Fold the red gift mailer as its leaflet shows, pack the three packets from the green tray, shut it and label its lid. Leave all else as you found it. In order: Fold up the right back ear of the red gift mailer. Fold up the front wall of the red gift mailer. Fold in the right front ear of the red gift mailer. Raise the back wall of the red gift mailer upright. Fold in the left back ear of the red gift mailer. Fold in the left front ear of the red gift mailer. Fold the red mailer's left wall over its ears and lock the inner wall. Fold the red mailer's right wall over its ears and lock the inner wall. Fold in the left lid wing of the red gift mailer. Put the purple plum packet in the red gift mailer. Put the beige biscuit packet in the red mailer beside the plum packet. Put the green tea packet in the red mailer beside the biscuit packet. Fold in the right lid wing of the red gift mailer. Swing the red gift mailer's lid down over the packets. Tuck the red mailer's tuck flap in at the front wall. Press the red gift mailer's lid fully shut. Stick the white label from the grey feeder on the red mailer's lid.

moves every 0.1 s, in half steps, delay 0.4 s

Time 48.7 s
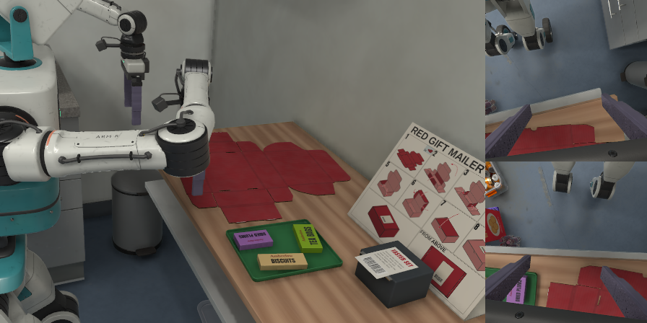C526 R483653529500600500467500594128e484594454 L434648609500600500467500594128e365567636

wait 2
L505500502501502497500
L510502505502506495500
L516502509503512490500
L523502511504516488500
L531502515506522485500e494502500
L538502517508526480500e491500499
L544498518511530477500e488506502
L550494521514536474500e489510504
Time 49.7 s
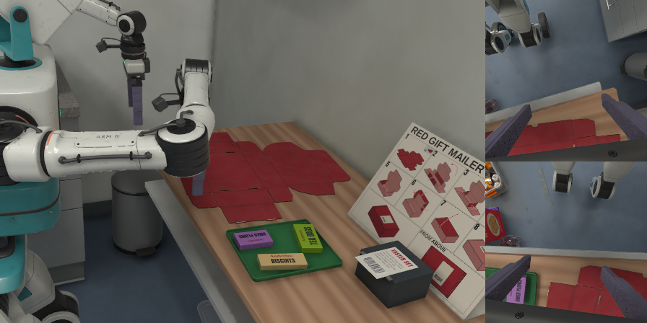C526 R483653529500600500467500594128e484594454 L437648611506600502475500597128e364568637

L556490521518540473500e487512505
L562486519521546469500e485514505
L565480518527550467500e483516506
L571468516531554462500e480516505
L576456512534556458500e477520506
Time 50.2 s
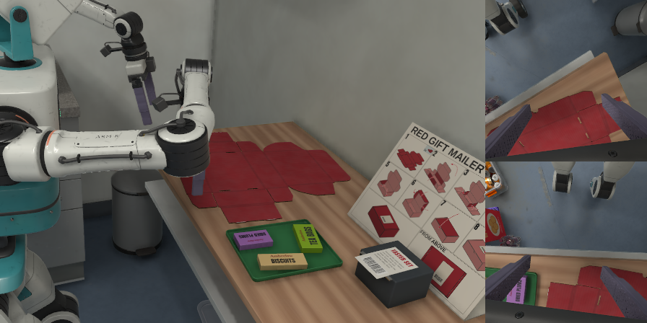C526 R483653529500600500467500594128e484594454 L451647617532594508509488599128e361570638

L575444508538554457500e477522506
L572434505539550455500e475526507
L566422500537544449500e470528506
L556412497534538446500e468532507
L544406493530536447500e466534505
